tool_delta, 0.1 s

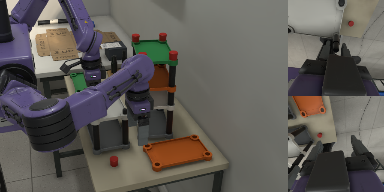R -14 600 855, 0 100 0, 32 0 -95, 94. L -170 584 1030, 0 100 1, 27 1 -96, 38. Base. Camera 821, 1 49 87, 100 -1 0

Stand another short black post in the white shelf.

R500500500 L501497467500500500500 B500500500
